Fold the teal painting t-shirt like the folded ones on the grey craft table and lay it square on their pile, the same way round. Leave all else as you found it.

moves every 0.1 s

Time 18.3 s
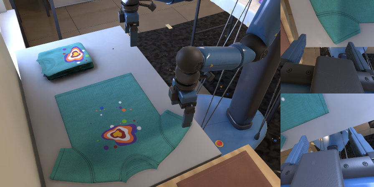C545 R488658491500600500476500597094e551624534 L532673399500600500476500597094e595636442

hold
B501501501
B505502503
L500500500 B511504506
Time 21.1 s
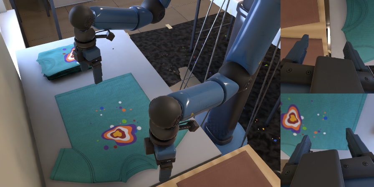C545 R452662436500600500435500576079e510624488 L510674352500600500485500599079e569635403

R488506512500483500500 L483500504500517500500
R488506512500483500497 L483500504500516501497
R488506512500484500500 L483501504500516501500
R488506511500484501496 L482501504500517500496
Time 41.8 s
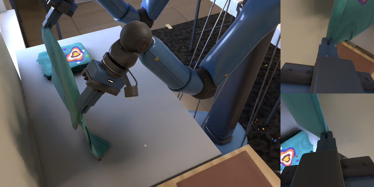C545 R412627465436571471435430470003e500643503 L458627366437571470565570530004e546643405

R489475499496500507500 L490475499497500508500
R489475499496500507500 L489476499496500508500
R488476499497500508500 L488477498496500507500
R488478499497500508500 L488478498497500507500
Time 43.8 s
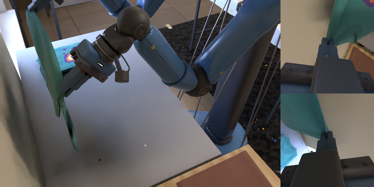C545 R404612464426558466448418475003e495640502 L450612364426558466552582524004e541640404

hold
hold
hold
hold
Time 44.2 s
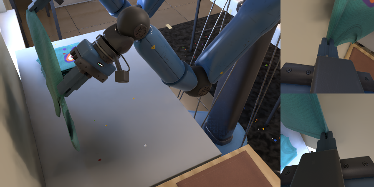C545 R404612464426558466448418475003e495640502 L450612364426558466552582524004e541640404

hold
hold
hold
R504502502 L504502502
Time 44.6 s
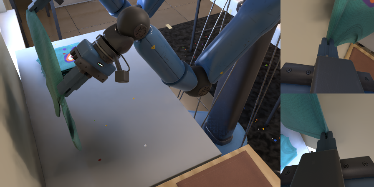C545 R404612464426558466448418475003e495640502 L450612364426558466552582524004e541640404

R509505504500500499500 L509506504500500500500
R514509506 L514509505500500499500
R517511507500500499500 L517511506500500499500
R518513508501501498500 L518514507501500499500
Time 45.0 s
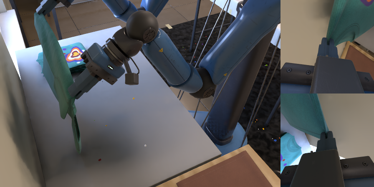C545 R410616467427559466446419475003e500643504 L456617367427559466553581525004e546643406

R518514508 L518514508501500499500
R519515507500500499500 L518515507
R519516507500500498500 L519516507500500499500
R519517508501500498500 L519517508501500498500
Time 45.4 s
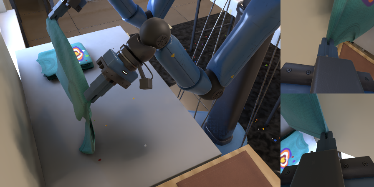C545 R419624470428561467444421475003e507648507 L465624370428561466555580525004e554649409

R520519508 L519518508501500498500
R520520508501500499500 L520519508501500498500
R520520508501500498500 L521520508
R520520508501500498500 L520520508501500499500
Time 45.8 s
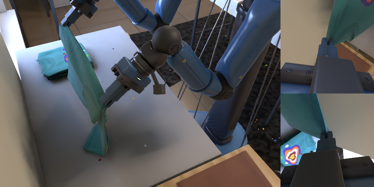C545 R427633473430563468442423474003e518653511 L474633374429563467557578527004e564654413

R520520508501500498500 L520521508501500498500
R520520508 L520521508
R521521508501500498500 L520521508500500498500
R521521509501500498500 L521520508501500498500
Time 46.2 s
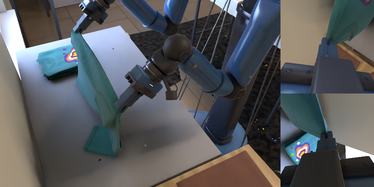C545 R435641476431565468441424473003e530657516 L481641377431565468559576527004e576657418

R520520509501500498500 L521520508501500498500
R520520508501500498500 L520521508501500498500
R521521508501500498500 L520521508501500498500
R520521508501500498500 L521521508501500498500
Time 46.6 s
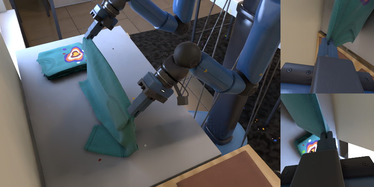C545 R446651481434568469438427471003e543659521 L492652381433568469562573529004e589659423

R520521508501500498500 L521521508501500498500
R521521508501500498500 L520521508501500498500
R521521508501500497500 L520521508501500498500
R521521508 L521521509501500497500
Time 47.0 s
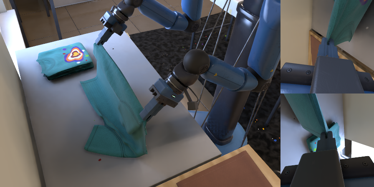C545 R454660484436571470436429470003e555659526 L500660384435570470564571529004e601659429

R520521509501500498500 L521521509501500497500
R520521509501500498500 L520521508501500498500
R520521508501500498500 L520521508501500498500
R521522508501500498500 L521522508501500498500
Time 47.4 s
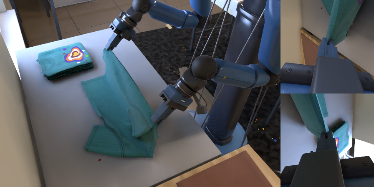C545 R464670488438573471433432469003e568657531 L510671388438573471567568531004e613657434

R521522509501500498500 L521522509501500498500
R522522509501500497500 L521522509501500498500
R522522509501500497500 L522522509501500498500
R521522509501500498500 L522522509501500498500
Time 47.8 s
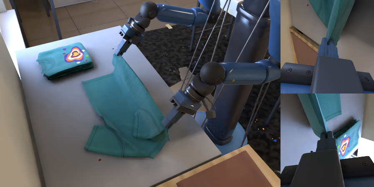C545 R474680492441576472431435468003e580653535 L520681392440575473568566532004e625653439

R521522509501500498500 L521521508501500497500
R521521508501500498500 L520521508501500497500
R520520508501500498500 L519520508501500498500
R518518507501500498500 L518518508501500498500
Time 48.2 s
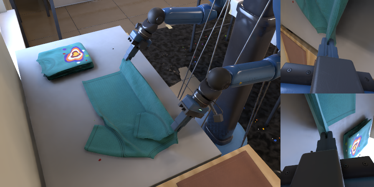C545 R483690495443578474429437468003e590648539 L528690396443578474571563533004e634648443

R516516507501500498500 L517516507501500498500
R515515507501500498500 L516515507
R515514507501500498500 L515515506500500498500
R514513506 L514514506
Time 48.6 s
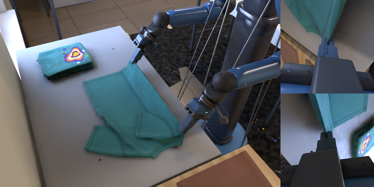C545 R489696498445580474428439467003e596644541 L535696399445579474572561533004e640644446

R513513505501500499500 L513513506501500499500
R512512505 L512511505501500499500
R512511506500500499500 L511511505
R509508504500500498500 L509508504501500499500
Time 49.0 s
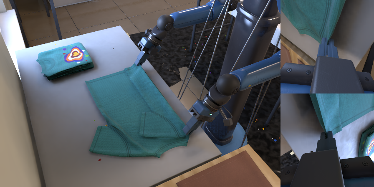C545 R495702501446581475427441466003e600641542 L541702401446580475573560533004e644641447

R506506503 L506505503
R503503502 L503503501500500499500
hold
L500500500
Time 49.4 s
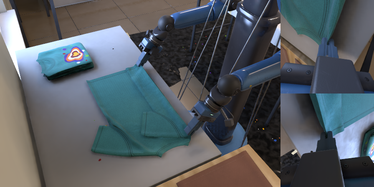C545 R496703501447581475426441466003e601640541 L542703402447581475573559534004e645640448

hold
hold
hold
R500500500500500500517 L500500500500500500516
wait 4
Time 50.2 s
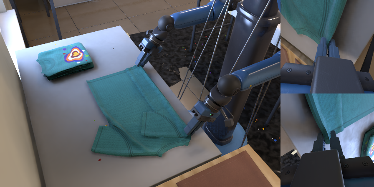C545 R496703501447581475426441466020e601640541 L542703402446581475573559534016e645640448

hold
hold
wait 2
R503498501 L503498502
R506496502500500500504 L507496503500500500504
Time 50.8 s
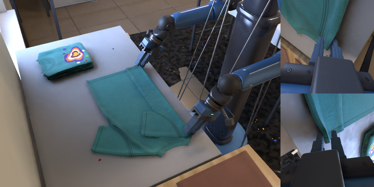C545 R497702501447581475426441466020e602640542 L543703402447581475573559534020e646640448

R508494503 L508494503
R508492504500500500506 L507492503500500500506
R505491503 L505491502
R502490501500500500506 L502490501500500500506
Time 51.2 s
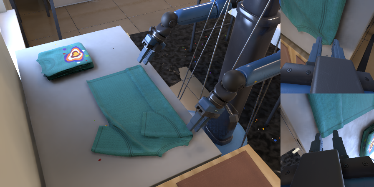C545 R500699503447581475426441466032e605637542 L545699403447581475573559534031e648637449

R499488499501500498500 L498488500501500498500
R496486498502500496500 L495485499502500496500
R491483496503500495500 L488481498503500495500
R486481493503500495500 L481478496503500494500
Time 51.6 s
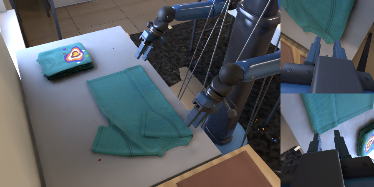C545 R497692501452585478423447464033e601640543 L542692403452585478577553536032e645640447

R481481491503500494500 L475478494503500494500
R479482490503500494500 L471479494503500494500
R478486490503500494500 L470484494503500494500
R478490490503500494500 L471489494503500494500
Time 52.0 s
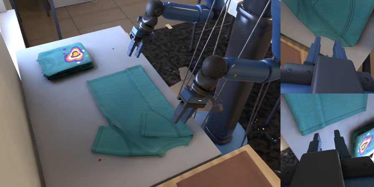C545 R489685498459589481419454463033e586650538 L531684400458589481581546537032e628652438

R479495490503500494500 L472494494503500494500
R481499491503500494500 L472498494503500494500
R481500491503500494500 L472500494503500494500
R480500490502500494500 L471500495502500494500
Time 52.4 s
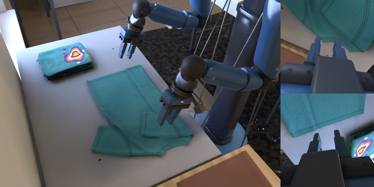C545 R479684493468594486415465461033e568657532 L517683397468594486585535539032e608658430

R479501490502500494500 L470500495502500494500
R479501490503500494500 L470501494503500494500
R479501490503500494500 L469502494503500494500
R479502490503500494500 L468502494503500494500
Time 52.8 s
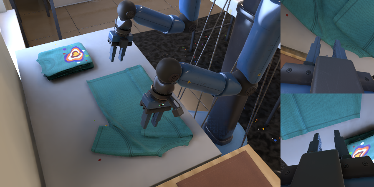C545 R469685488477597490412475459033e552659525 L503683395477597489588525541032e588659424

R478503489503500494500 L467502494503500494500
R478503489503500494500 L466503494503500494500
R478505489502500494500 L465504494503500495500
R477506489502500494500 L464505494503500495500
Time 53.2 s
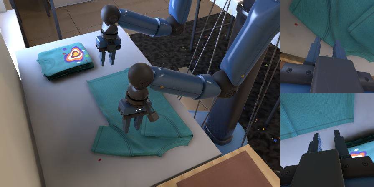C545 R459687483487599494410485459033e537659518 L487685392486599494590515542032e569656418

R476507489503500494500 L463506494502500494500
R476508488503500495500 L462507494502500494500
R475510487503500495500 L461508494503500495500
R476511488502500495500 L462509494503500495500
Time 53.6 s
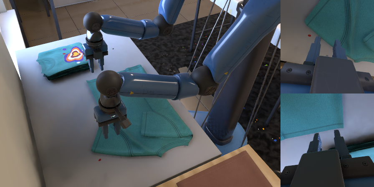C545 R448691478496600499409495458033e523655511 L470689390496600498591504542032e550647413

R480509490502500495500 L468509494502500496500
R485507493502500497500 L476507496501500497500
R492503496501500499500 L488503498
L497500500
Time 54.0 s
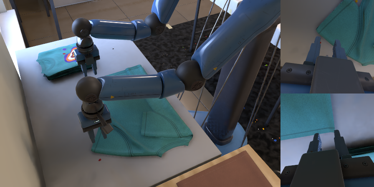C545 R442694475500600501409500458033e514651507 L461692388500600500591500542032e538639410

R501499500
hold
R500501500 L500501499
R500506500 L499507499
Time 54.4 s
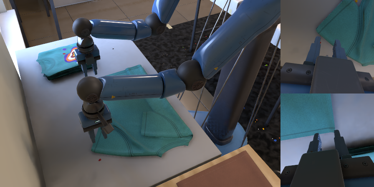C545 R443694475500600501409500458033e514651507 L461692388500600500591500542032e538639410

R500511501499500500500 L499513499
R501514501 L499516500501500500500
R501514501 L499516500
R501513501 L499516500
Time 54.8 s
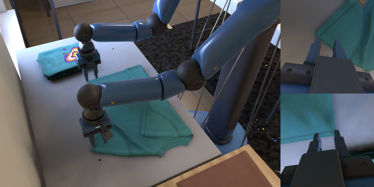C545 R443701476500600500409500458033e515652508 L461699388500600501591500542032e538638409

R501513500 L499516499
R501513500 L499516499
R500513500 L499515500
R500507501 L500509500
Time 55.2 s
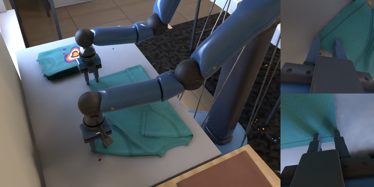C545 R443706476500600500409500458033e516652509 L460706388500600501591500542032e536638409

L500502500
R500499500
hold
R500500500
L500502500
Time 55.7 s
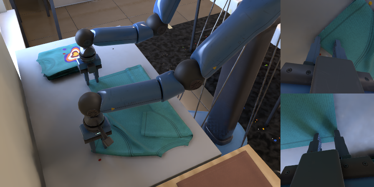C545 R443706476500600500409500458033e516652509 L460706388500600501591500542032e536637409

R500501500 L500503500
R500501500 L500503500
R500501500 L500504500
L500505500
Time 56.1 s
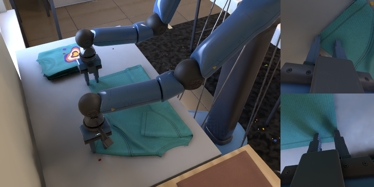C545 R443707476500600500409500458033e516652509 L460707388500600500591500542032e536637409

R500501500
R500502499
hold
R499502500
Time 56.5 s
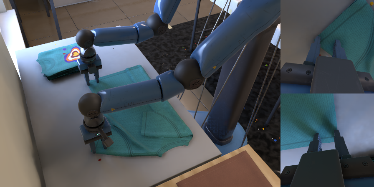C545 R443707476500600500409499458033e516652509 L460707388500600500591500542032e536637409

R499502500500500500495 L501505500500500500496
R500502500 L501504500
R501502500500500500490 L501504501500500500490
R502502501 L501505501
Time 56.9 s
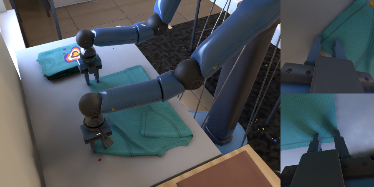C545 R443707476499600500409499458033e516652509 L460707388499600500591501542023e536637409

R502502501500500499490 L502505501500500499490
R502502501 L502505500500500499495
R502502501 L502505500500500500493
R502502501500500500490
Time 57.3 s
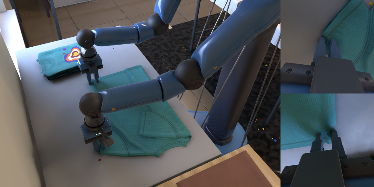C545 R444707476500600500409500458016e517653509 L460707388499600500591501542013e537638409

R502503501500500500490 L502505501500500499496
R502503501500500500496
R503503501500500500494 L502505501500500499495
R503503501
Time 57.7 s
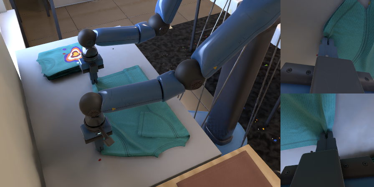C545 R445707477499600499409499458004e518653510 L460707388499600500591500542002e537638409

R502503501
R501503501500500499500
hold
hold
R501501501 L503498501
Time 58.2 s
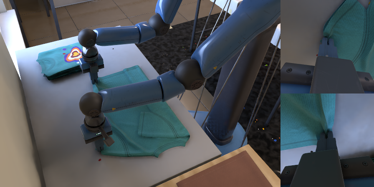C545 R445707477499600499409499458004e518653510 L461707388500600500591500542002e537638409

R501499501501500499500 L503491501
R501496500501500499495 L502483501
R501494500 L504477501
R502492501 L507475503
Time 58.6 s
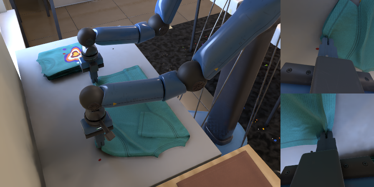C545 R446705477500600500409500458003e518653510 L462699389500600500591500542002e539640410

R503492501 L508476504
R503493501 L510478505
R503494502 L512479505
R503494502 L514480506
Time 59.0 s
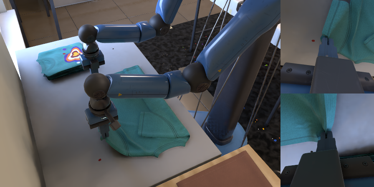C545 R447702478500600500409500458003e519654510 L466690390500600500591500542002e543643411

R504494502 L515480507
R505494502500500501500 L518482508500500501500
R506494503499500503500 L519483509499500502500
R506495503498500505500 L520485510498500504500
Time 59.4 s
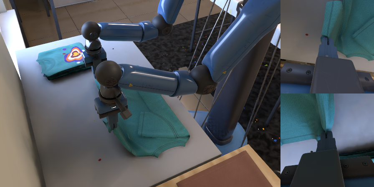C545 R449700478498600499409498458003e522655511 L474682394498600499591502542002e549647414

R506496503497500506500 L522487510497500506500
R506496503496500506500 L523489511497500506500
R507496503496500507500 L524491511497500506500
R507497503497500507500 L524494511497500507500
